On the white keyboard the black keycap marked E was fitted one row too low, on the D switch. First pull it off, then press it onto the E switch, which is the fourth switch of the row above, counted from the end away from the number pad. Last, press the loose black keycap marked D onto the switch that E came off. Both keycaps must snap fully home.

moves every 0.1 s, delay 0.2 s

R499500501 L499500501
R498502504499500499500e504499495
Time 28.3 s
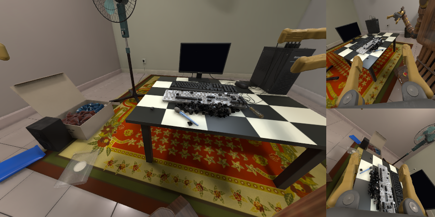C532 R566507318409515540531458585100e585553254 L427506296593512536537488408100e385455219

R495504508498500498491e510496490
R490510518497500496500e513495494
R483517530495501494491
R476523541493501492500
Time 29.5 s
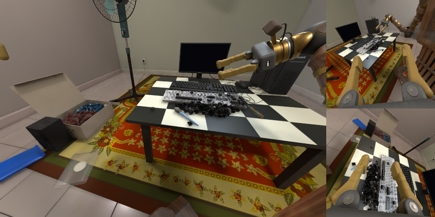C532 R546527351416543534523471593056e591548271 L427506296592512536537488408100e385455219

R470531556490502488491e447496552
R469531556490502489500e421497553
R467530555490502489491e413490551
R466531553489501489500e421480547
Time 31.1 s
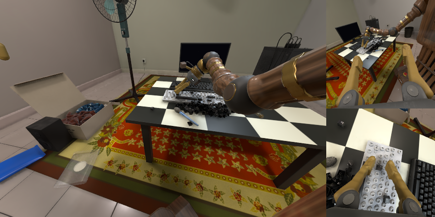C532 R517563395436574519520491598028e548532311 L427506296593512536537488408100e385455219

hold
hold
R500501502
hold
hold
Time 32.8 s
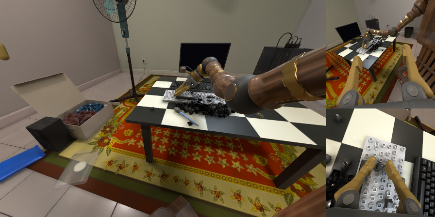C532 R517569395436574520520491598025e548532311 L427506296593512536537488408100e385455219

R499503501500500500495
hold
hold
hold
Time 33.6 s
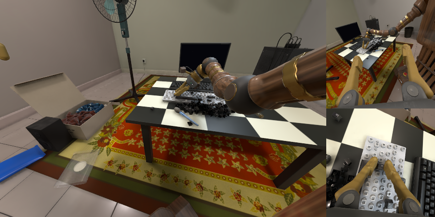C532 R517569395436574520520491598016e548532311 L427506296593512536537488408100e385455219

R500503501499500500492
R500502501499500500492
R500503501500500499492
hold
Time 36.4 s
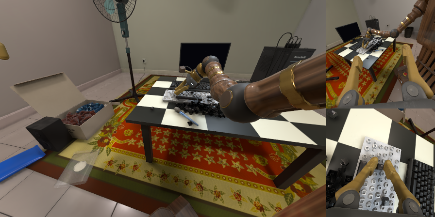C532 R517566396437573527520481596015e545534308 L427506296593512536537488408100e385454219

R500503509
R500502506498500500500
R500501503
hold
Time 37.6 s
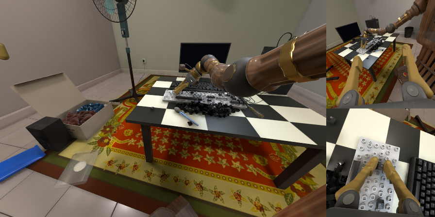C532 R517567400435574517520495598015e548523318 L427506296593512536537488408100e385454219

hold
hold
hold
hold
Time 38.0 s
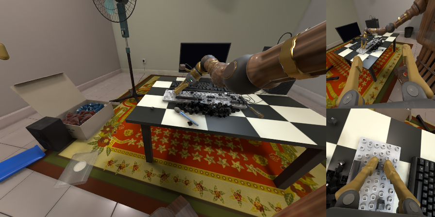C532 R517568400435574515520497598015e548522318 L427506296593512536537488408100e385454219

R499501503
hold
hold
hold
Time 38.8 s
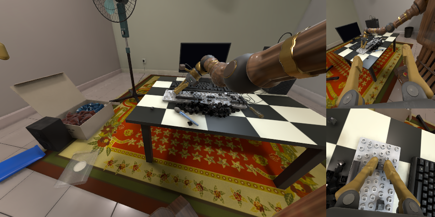C532 R517568400435574515520497598015e548522319 L427506296593512536537488408100e385454219

R500503502
hold
hold
hold
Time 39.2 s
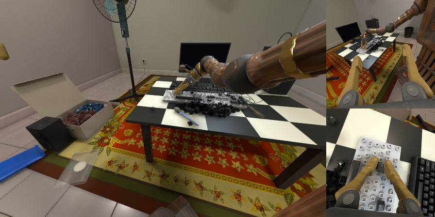C532 R517568400435574515520497598015e548522319 L427506296593512536537488408100e385454219

R500502502500500500510
R500501502500500500508
hold
hold
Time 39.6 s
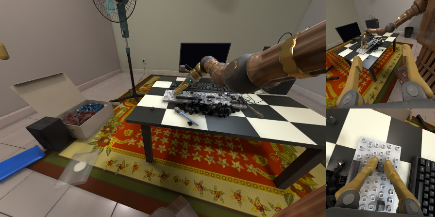C532 R517568400435574515520497598017e549522319 L427506296593512536537488408100e385454219

hold
R499501502
R499499502
R499494502
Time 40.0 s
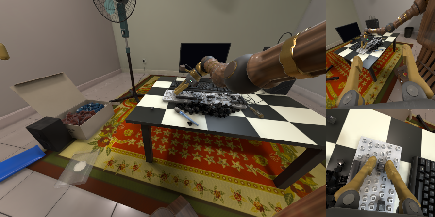C532 R517568400435574515520497598023e549522319 L427506296593512536537488408100e385454219

R500490502
R500489502
R500491502
hold
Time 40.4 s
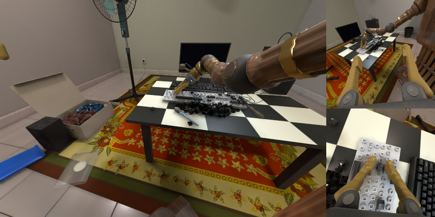C532 R517567400435574515520497598023e548522318 L427506296593512536537488408100e385454219

hold
R500500502
R500500502500500500489
hold
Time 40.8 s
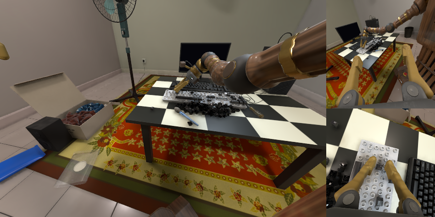C532 R517564400435574515520497598023e548522318 L427506296593512536537488408100e385454219

hold
hold
R500501502500500500488
hold
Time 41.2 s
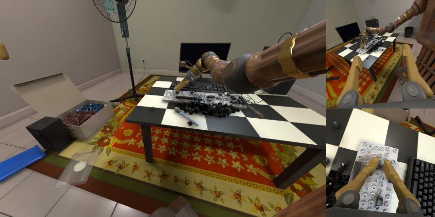C532 R517564400435574515520497598012e548522318 L427506296593512536537488408100e385454219

R500502502
hold
hold
hold
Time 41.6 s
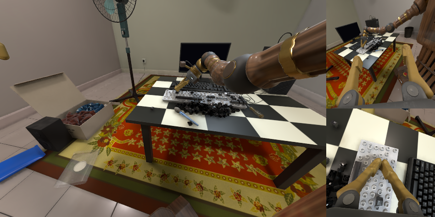C532 R517564401435574515520497598000e548522318 L427506296593512536537488408100e385454219

R500503502
R499505502
R499506502
R499506502
R500506502
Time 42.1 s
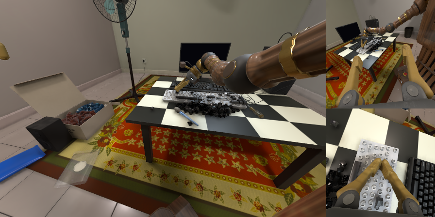C532 R517565401435574515520497598000e548522319 L427506296593512536537488408100e385454219

R500507502
R499508502
R499510502
R499511502
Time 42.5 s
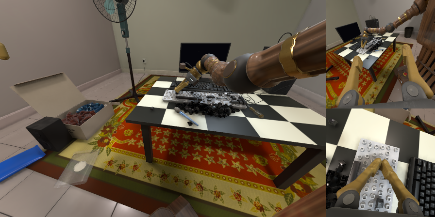C532 R517566401434574516520497598000e548522319 L427506296593512536537488408100e385454219

R498512502
hold
hold
hold
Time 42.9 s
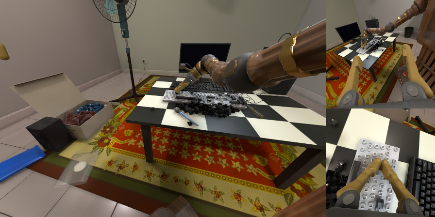C531 R517566401434574516520497598000e549521319 L427506296593512536537488408100e385455220

R499504502500501499500
R499495504500502500506
R498482509501506502500
R496470514503509504508
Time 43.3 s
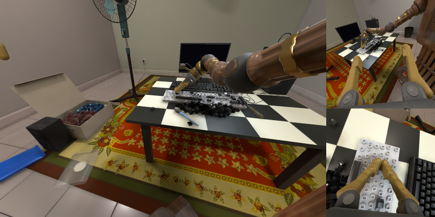C532 R517566401435574516520497598000e548521319 L427506297593512536537488408100e385455220

R495470519504514506500
R494479523505517507503
R493487527506520509500
R493491530507521509500
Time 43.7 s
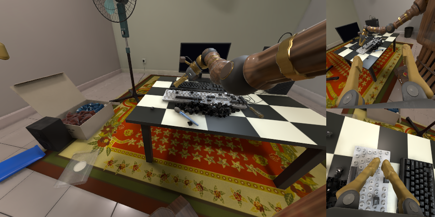C532 R516558405434570526532495595008e546523318 L427506296593512536537488408100e385454219

R493493530507521509500
R493494530507521509504
R492494530507521509500
R492494531506522509503
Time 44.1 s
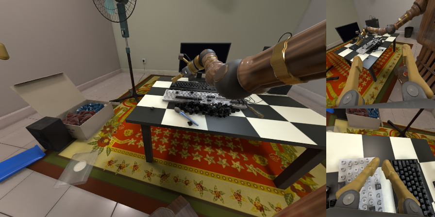C532 R514554414435561546554493584011e542524316 L427506296593512536537488408100e385454219

R492494531506522509500
R493493530507522509500
R493493530507521509500
R493494530507521508504
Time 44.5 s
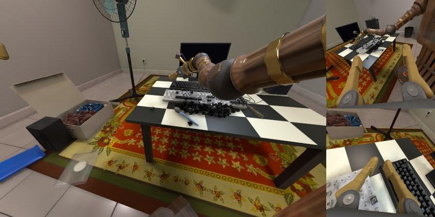C532 R511552424444550566574495567015e537524315 L427506296593512536537488408100e385454219

R494494530506521508500
R494494528506520508500
R495495523505516506500
R496497516504511504500
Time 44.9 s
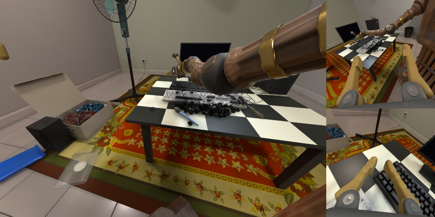C532 R509550434457539581588498547019e532521315 L427506296592512536537488408100e385454219

R497499510502506502500
hold
R499501504
hold
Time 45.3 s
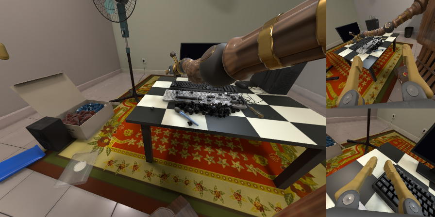C532 R508548438466534588593501536019e531517318 L427506296593512536537488408100e385454219

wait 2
R500500503500500501500
R501497504501500501500
R503492506502501502500
R505486508503501504500
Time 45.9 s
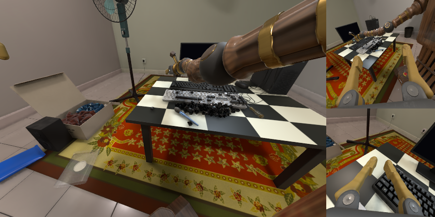C532 R508548439466534588593502536019e531516318 L427506296593512536537488408100e385454219

R508480510504502505500e495497499
R512475511506503506500e492495499
R515471511507503507500e490494500
R519468512508504508500e489492500
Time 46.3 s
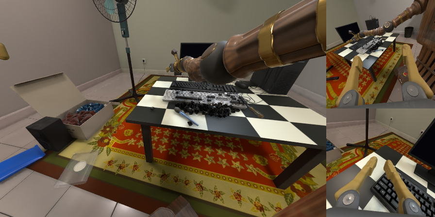C532 R510544440466530589594504535019e531515318 L427506296593512536537488408100e385454219

R524467511509505509500e489491501
R527466510510507510500e487488502
R532468509511509511500e487487501
R535471506511510511500e486485501
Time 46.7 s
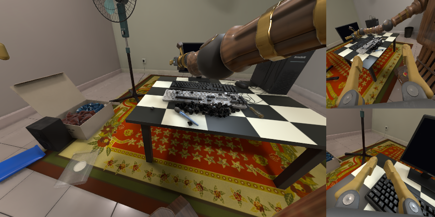C532 R516533443467519593595510531019e529512319 L427506296593512536537488408100e385454219

R537476503511512511500e485483501
R539482499510514510500e483481500
R538490495509516509500e481478500
R536500491507517509500e481477499
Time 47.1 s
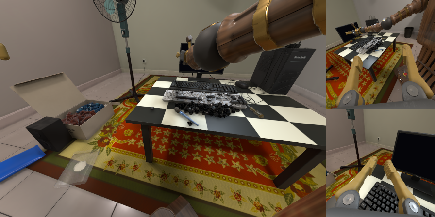C532 R528522445477503597596519523019e526507320 L427506296593512536537488408100e385454219

R532510487505518509500e482477498
R527520482502520508500e481476497
R519529477498521507500e480474497
R509537472495520506500e480473496
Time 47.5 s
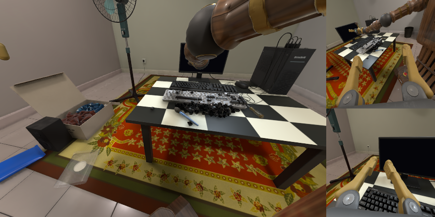C532 R540520442496492600596528507019e521501321 L427506296593512536537488408100e385455219

R498543467491519505500e480470495
R487548462487518504500e480469494
R475550457484516503500e480469493
R464551453481514502500e480469491
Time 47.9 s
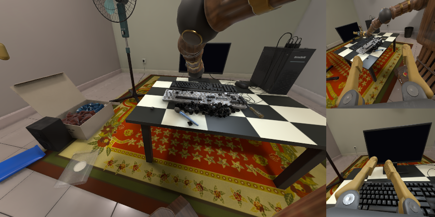C532 R545531433519496598592536483019e516493320 L427506296593512536537488408100e385454219

R455549450479510501500e483467491
R447545447477507500500e484468491
R442540445476504500500e485468491 Le500495496
R438534444476502499500e487470490
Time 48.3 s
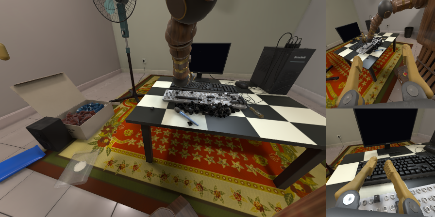C532 R535548417536516592586533461019e510484317 L427506296593512536537488408100e385455219

R437529443476499499500e489470490
R438522444477496499500e489472490
R442517446478495499500e490474490
R447512450480494499500e491476490
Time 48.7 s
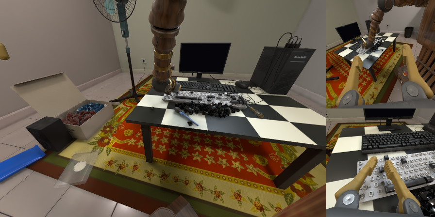C532 R515560397539539583585520451019e505476315 L427506296593512536537488408100e385454219

R452508454483493499500e493478491
R459505460485493499500e494481492
R467503467488494499500e497483494
R474501474491495499500e497485494
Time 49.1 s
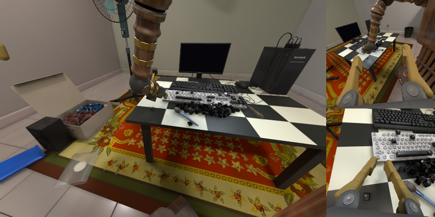C532 R497565379534558574588507454019e502469311 L427506296593512536537488408100e385454220

R482501482494496499500e498489496
R489500490496498500500
hold
hold
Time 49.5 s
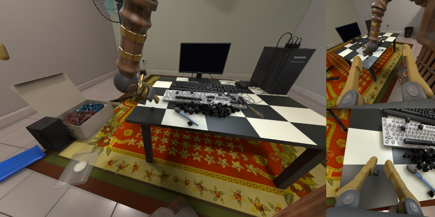C532 R487565369530566569591501459019e501466310 L427506296593512536537488408100e385454220

hold
hold
R499504501502500499500
R499507500504499498500
R498513500506499497500
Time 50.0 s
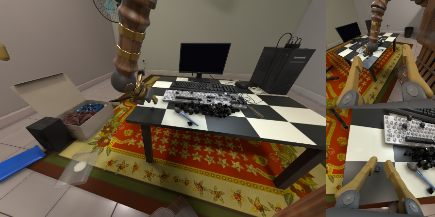C532 R486565367530567568592500460019e501466310 L427506296593512536537488408100e385454220

R499516500506499497500
R499517500506500497500
R499516500
R499512501503500499500
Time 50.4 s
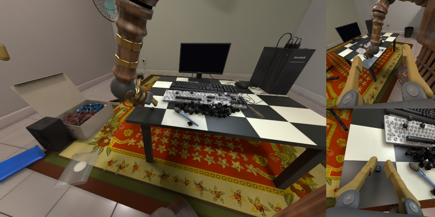C532 R486569367531562572592500460019e499470308 L427506296593512536537488408100e385454220

R500508501
hold
hold
hold
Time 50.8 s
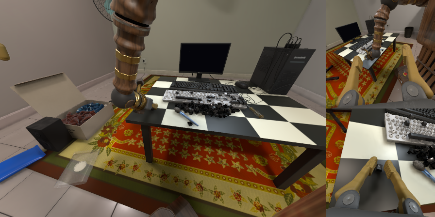C532 R486573367532559574592500460019e497476307 L427506296593512536537488408100e385454220

R499501501499500500497
hold
hold
hold
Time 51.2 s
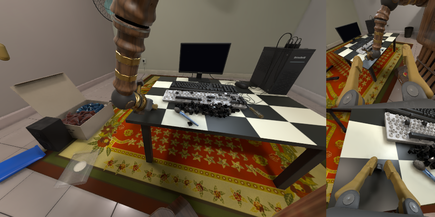C532 R486573367532559574592500461016e497476307 L427506296593512536537488408100e385454220

R499501501500500500494
hold
hold
hold
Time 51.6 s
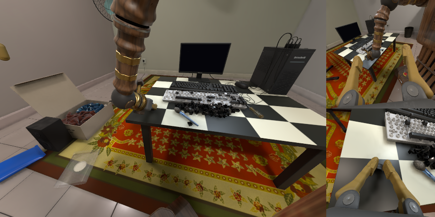C532 R486574367532559574592500460012e497476307 L427506296593512536537488408100e385454220

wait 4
R499501500
hold
hold
R501494501
R503486503
R508473508500499500500
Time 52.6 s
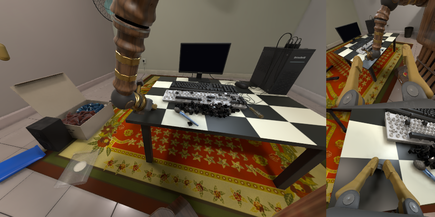C532 R486574367532559574592500461012e497477307 L427506296593512536537488408100e385454220

R515466515500497500500e510458503
R527469525500495500500e518459509
R539478535500493500500e525467515
R547488541500492500500e528477518
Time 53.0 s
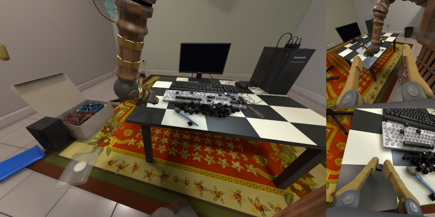C532 R489565370530559575593500463012e498469307 L427506296593512536537488408100e385454220

R550493544500491500500e530485520
R551497543500491500500e533491522
R549499542500491500500e536493522
R542505535499493500500e533501521
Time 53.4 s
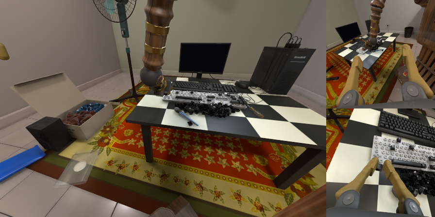C532 R504560384523559578596500472012e507461313 L427506296593512536537488408100e385454220

R532511527499495499500e527506517
R520516518500497499500e518511512
R511517511e511512508
R505513506e506507504
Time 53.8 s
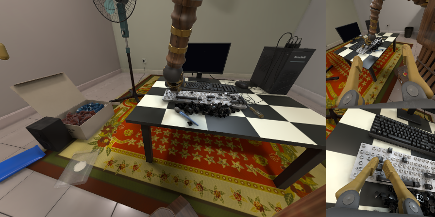C532 R518561395517559579598500479012e517462321 L427506296593512536537488408100e385454219

Re503502502
hold
hold
hold
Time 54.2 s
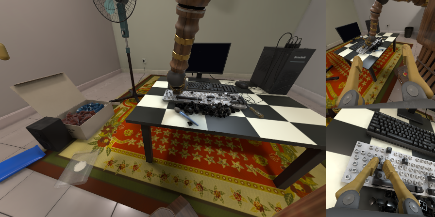C532 R520565397516559579598500480012e520467323 L427506296593512536537488408100e385454219

R499503502
R498504503
hold
R499503502
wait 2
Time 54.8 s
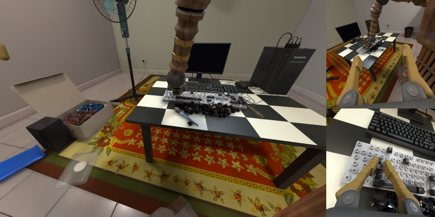C532 R520566397516559579598500480012e520468323 L427506296593512536537488408100e385454220

hold
R499501501
R499502501
R499503501
R500504502
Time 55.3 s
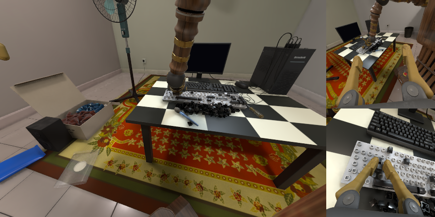C532 R520567397516559579598500480012e520468323 L427506296593512536537488408100e385454220

hold
R500502501
hold
hold
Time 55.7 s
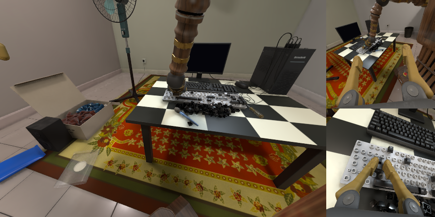C532 R520567397516558579598500480012e520469323 L427506296593512536537488408100e385454220

R499502501500501500496
R499502501500501500492
R499504501
R500504501
R500505501499500500504
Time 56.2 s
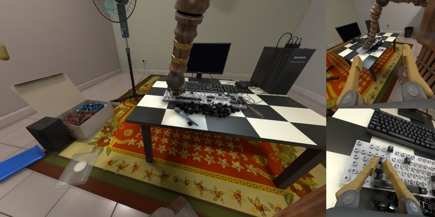C532 R520568397517558579598500479012e519469323 L427506296593512536537488408100e385454220

R500507501
R500509501
R500510501
hold
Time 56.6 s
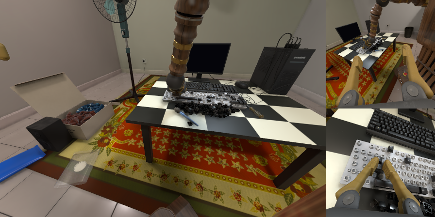C532 R520568398517558579598500479012e519470323 L427506296593512536537488408100e385454220

hold
hold
R499506501
R499503501
R499500501
